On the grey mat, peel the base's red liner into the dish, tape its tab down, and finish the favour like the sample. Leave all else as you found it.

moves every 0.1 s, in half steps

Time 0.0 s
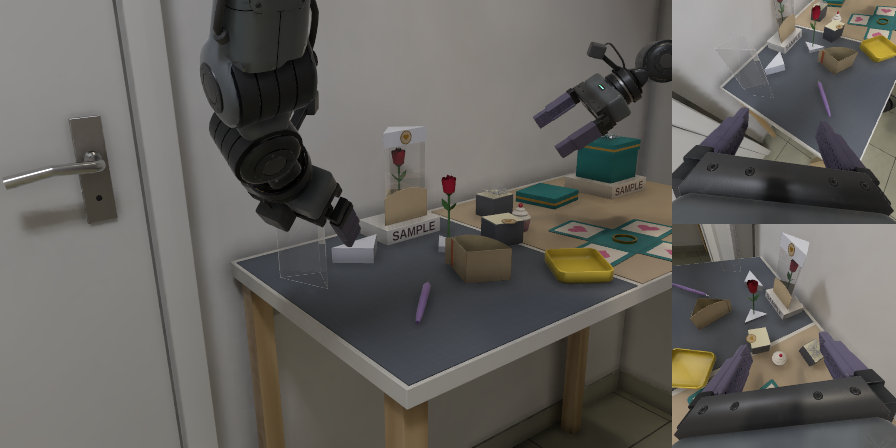C518 R593547530419558512489465593094e666506450 L492551434519563575586527456094e499440349

hold
B503504500
B512514500
B522526499
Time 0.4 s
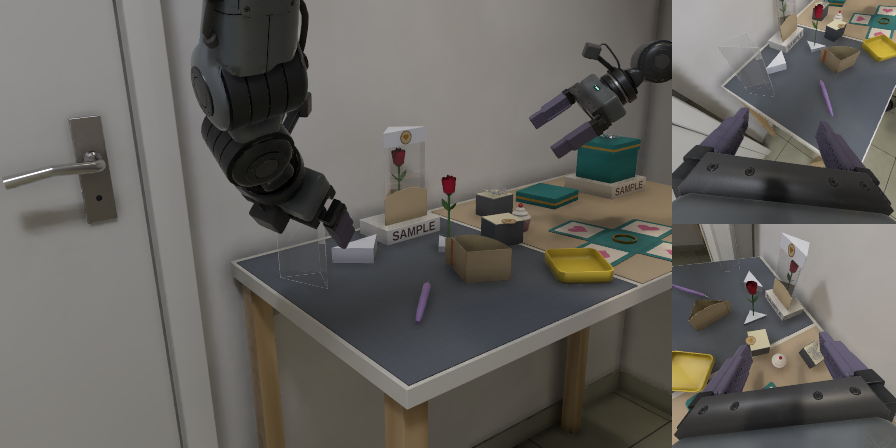C518 R589547531419558512489465593094e663506450 L488552434519563575586527456094e496440349

B528533499
B528534499
B523527499
B513515500
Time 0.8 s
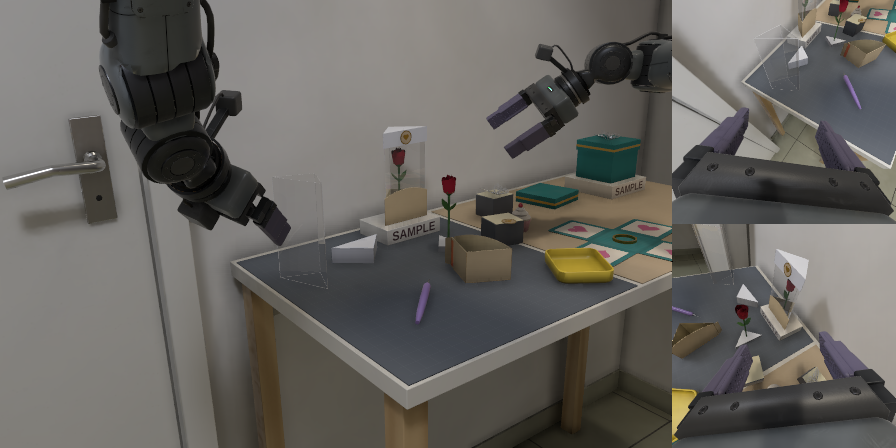C518 R570547533419557512489465593094e645506452 L469551437519563575585527456094e478440352

hold
hold
hold
hold
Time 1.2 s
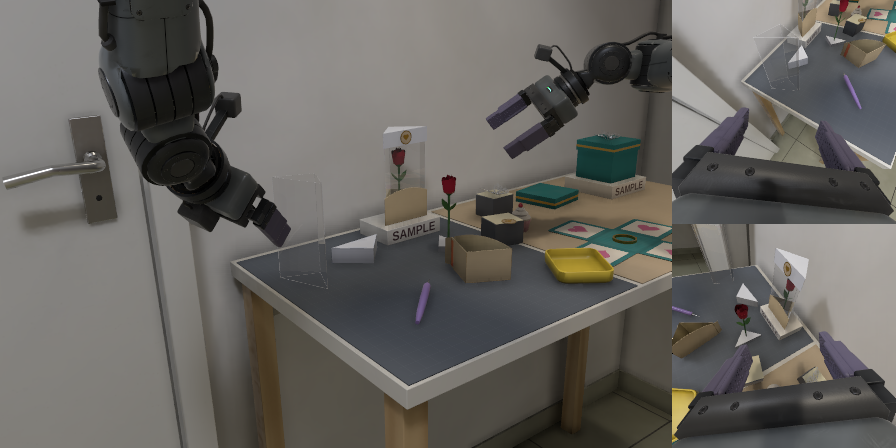C518 R571547533419558512489465593094e644506452 L470551437519563575586527456094e477440352

hold
hold
hold
R500502496502498500494 L504502502500500500494
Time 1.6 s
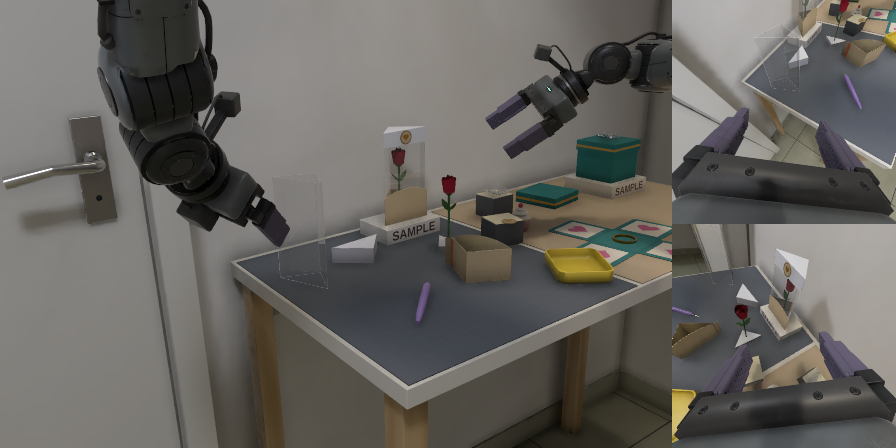C518 R571547533419558512489465593094e644506452 L470551437519563575586527456094e477440352

R496508476517486494500 L527512507498498498500
R493514456533472491500 L554522514496496496500
R493518448539466488494 L577532522493492493500
R495516452541464488500 L589538527489488491494
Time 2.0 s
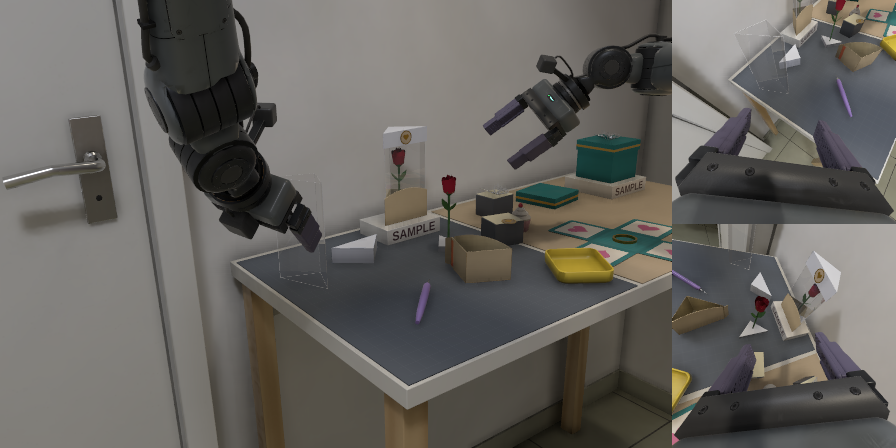C518 R570550524422561510468446578084e648505447 L482557440518566573588522459083e478443352

R494514458543462487494 L593540528487488489500
R494514460543460489500 L595542528487486487494
R494514462541460490494 L593542528487484489500
R496512464541460490500 L595540528487484489494
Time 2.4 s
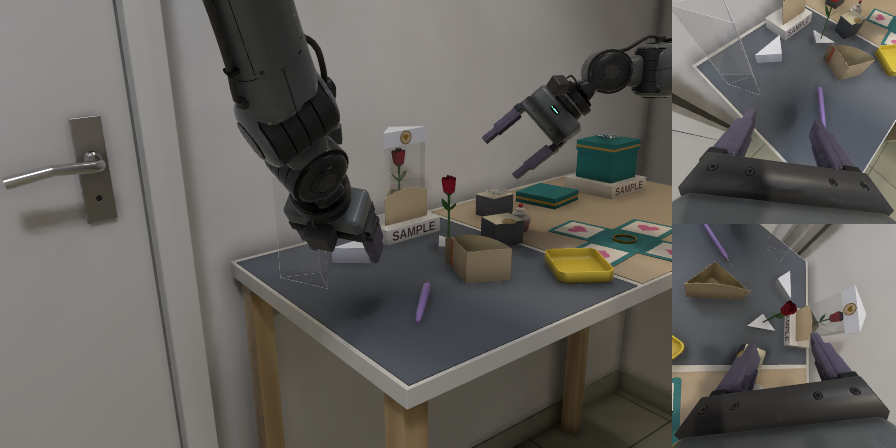C518 R568553515424565507444430543072e654505443 L503566446516571568594510467071e480453355

R496512464541460490494 L593540528487486489500
R494512466539458490500 L591540529489486491494
R496512466539458490494 L586544531489488493500
R497510468539458490500 L576546534491490493494
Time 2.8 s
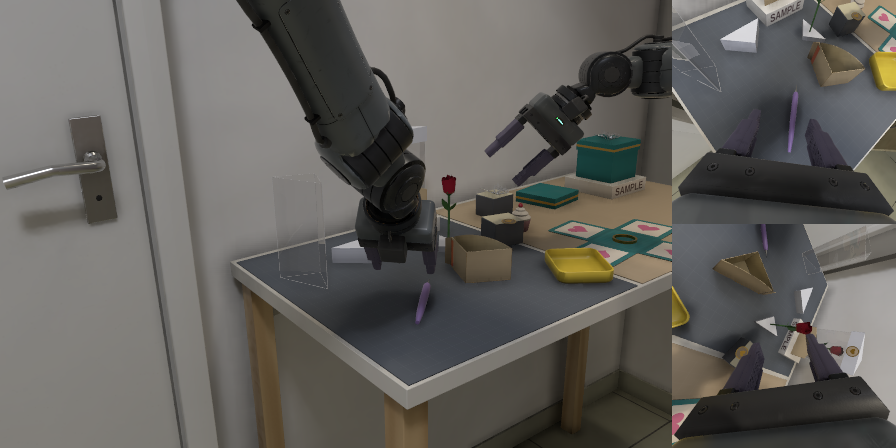C518 R567556508428569504431428501060e662504443 L523576453514576563597502476059e485467361

R495510468539458492494 L550546537
R495510468537456492500 L526542534498498498494
R496512466537456492494 L506526521500500500500
R495510468537456492500 L501508506500500500494
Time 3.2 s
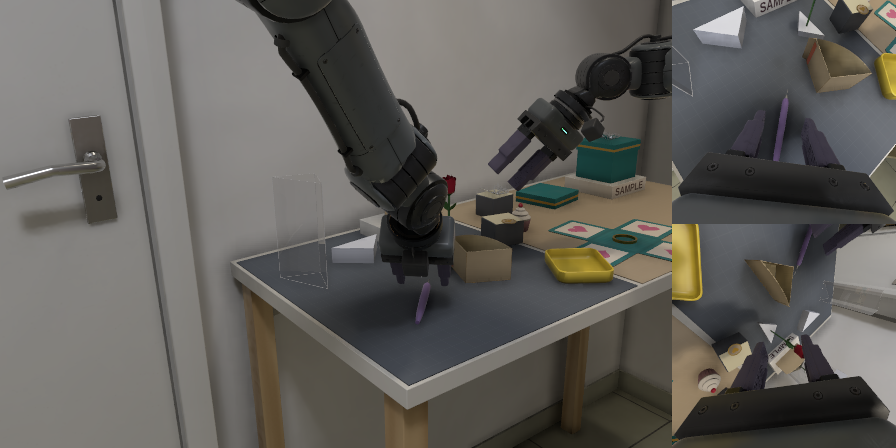C518 R566558501432573502433439458048e669504446 L528583459514576563597500478047e491477367

R494512466535454492494
R494512466536454494500 L500500498500500500494
R497512468536454494494
R496512464534454494500 L500500500500500500494
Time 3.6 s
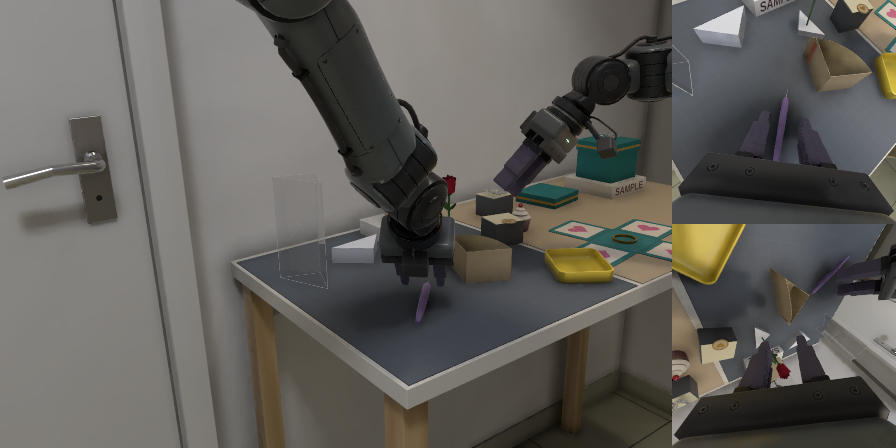C518 R565561493436577499452458423036e675503451 L528583459514577563598500478035e491477367

R494512464534454494494
R494512462534452494500 L498500500500500500494
R494514460534452494494 L500500500
R492518459532452497500
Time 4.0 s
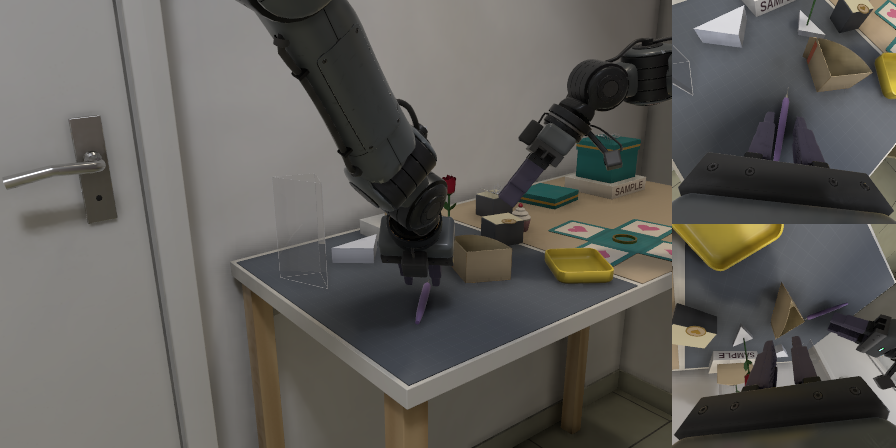C518 R564564485440580496483482403024e678502458 L528583459514577563598500478028e491477367

R489524453530450497494
R485530453530454497500
R476536466520470498500
R472542481508488499500 L500500500500500500497
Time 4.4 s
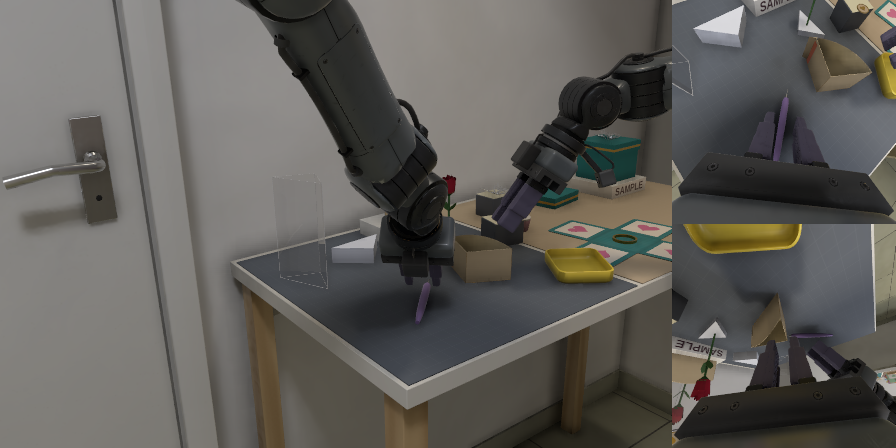C518 R559571476443582494510500401018e677503463 L528583459514577563598500478028e491477367

R479526494502496500500
L500500500
R502500502500500500497
R502500500500502500497
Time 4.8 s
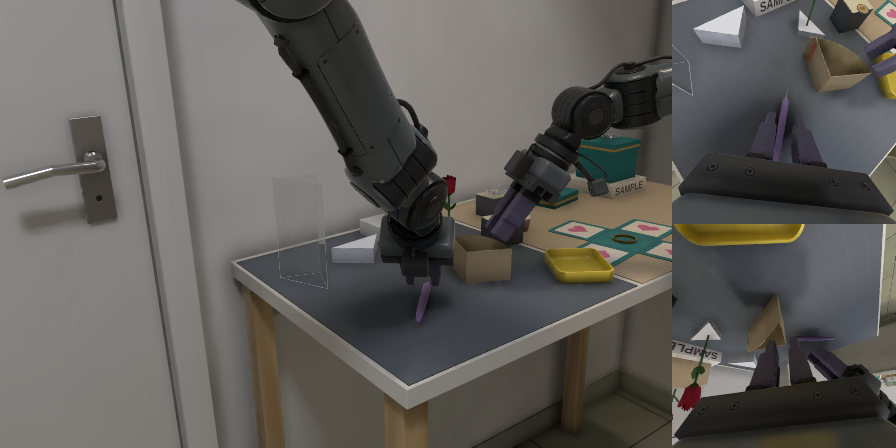C518 R558573476443582494511501401018e674504464 L528583459514577563598500478025e491477367

hold
hold
hold
hold
R490512499 L503510508500502500500
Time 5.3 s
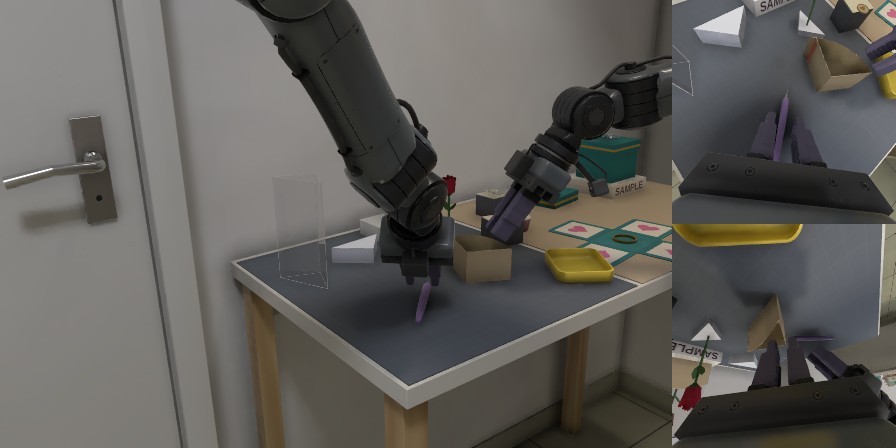C518 R558574476443582495510501401015e674504463 L528583459514577563597500478025e491477367

R482524498 L504522516
R478530498 L504524520500502500500
R480530498 L504524520
R482526498 L506522517
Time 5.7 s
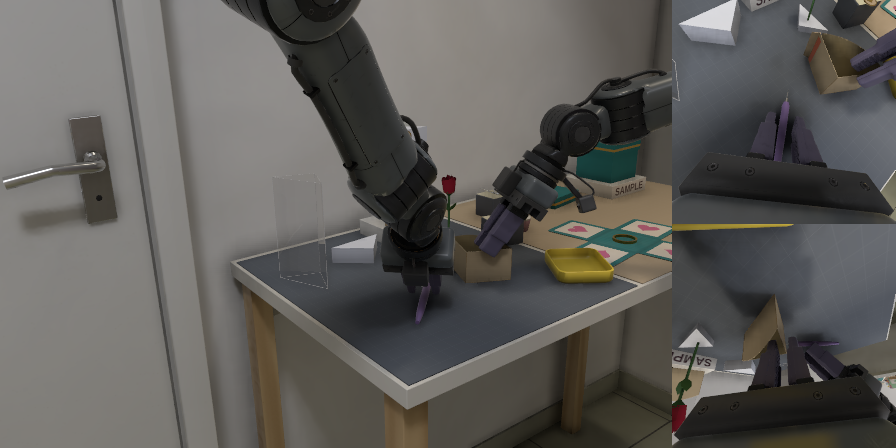C518 R553580475443582494510500401015e668505464 L529589463515577562597500476025e493481371

R484522498 L506518515
L503510508
R498506498
L500500500
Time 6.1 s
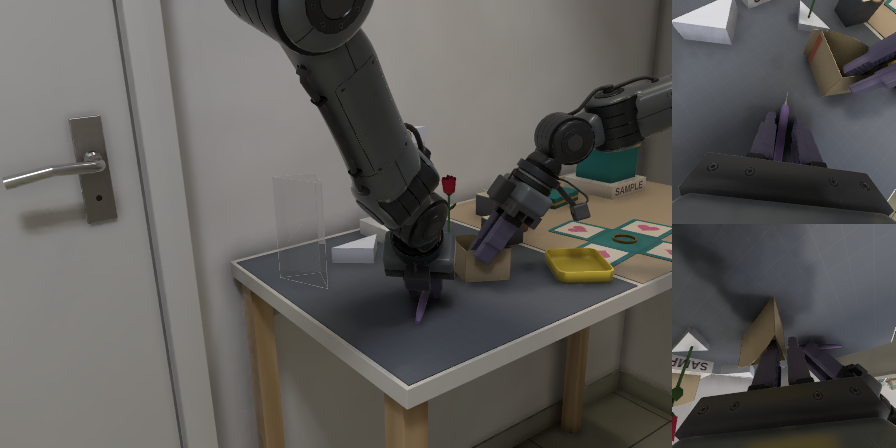C518 R551582475443582495510501401015e665505464 L530590465515577562597500476025e495483373

R500500500
R500500500500500500497 L500500500500500500497
L500500500
R500500500
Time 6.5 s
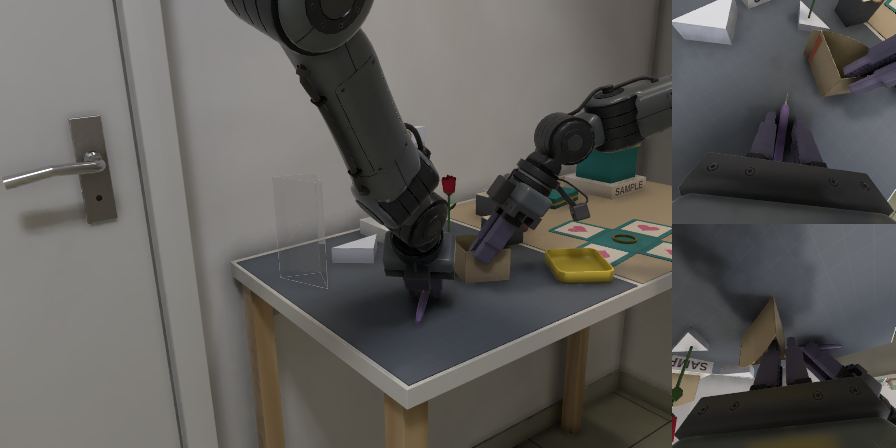C518 R551582475443582495510501401012e665505464 L530590465515577562597500476025e495483373

R500500500500500500497
hold
R500500500500500500497 L500500500500500500497
hold
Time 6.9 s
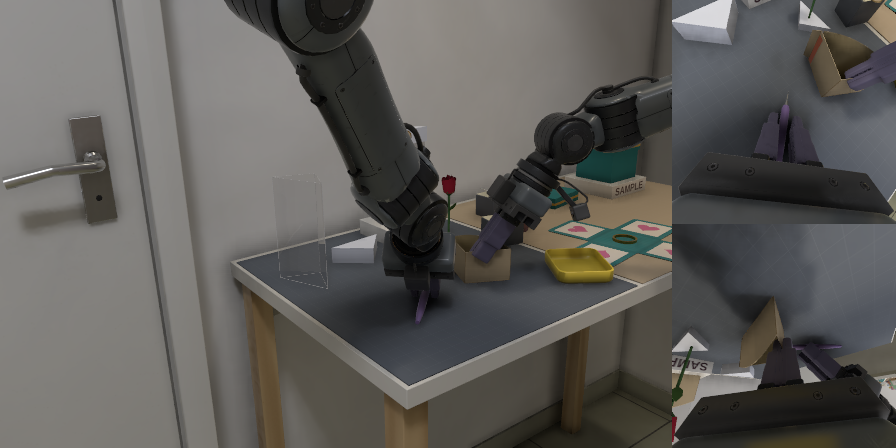C518 R551582475443582495510501401001e665505464 L530590465515577562597500476019e495483373

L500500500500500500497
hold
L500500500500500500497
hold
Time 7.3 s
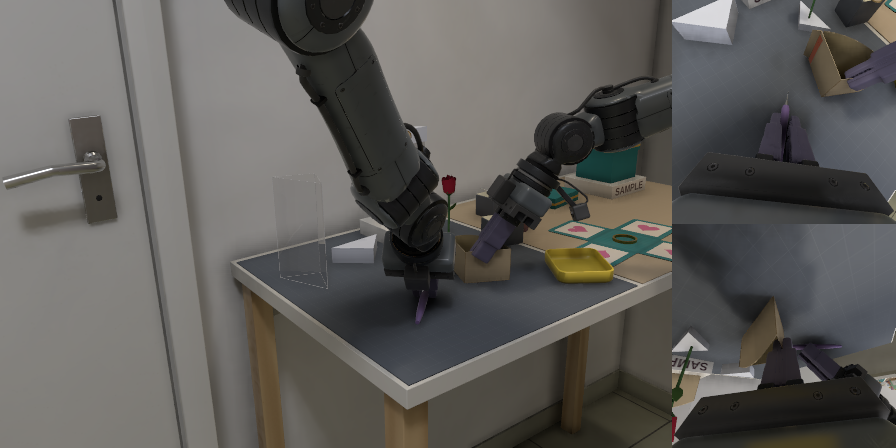C518 R551582475443582495510501401001e665505464 L530590465515577562597500476012e495483373

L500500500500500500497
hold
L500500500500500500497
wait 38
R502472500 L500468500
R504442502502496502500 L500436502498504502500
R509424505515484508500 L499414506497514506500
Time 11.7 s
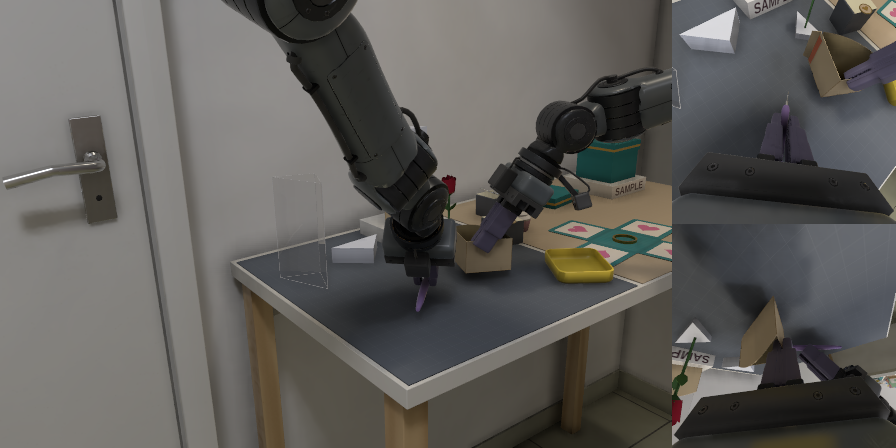C518 R552576475442582494512501401001e668505464 L530584465515577562597500475011e492480371

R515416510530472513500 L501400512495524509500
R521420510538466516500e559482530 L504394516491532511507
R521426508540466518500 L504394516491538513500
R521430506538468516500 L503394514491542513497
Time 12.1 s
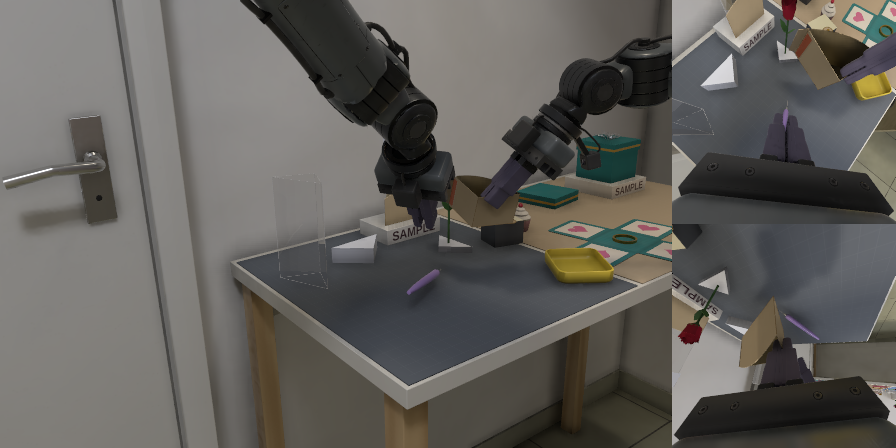C518 R556559477434575501532529410001e680501470 L530561468522581554589507454007e482468371

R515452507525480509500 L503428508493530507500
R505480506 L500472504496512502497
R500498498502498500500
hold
